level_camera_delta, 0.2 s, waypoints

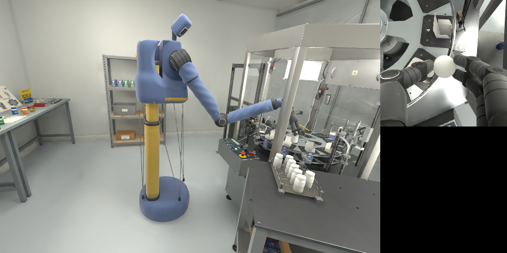R 866 430 1283, 47 88 -3, -22 9 -97, 33, tips 0 -28 176, 15 27 178, -15 27 178. Base. Camera 614, 2 32 95, 100 -6 0

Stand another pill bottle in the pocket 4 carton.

R546506482504500501486t500510497i500494499m500491497 B500500500
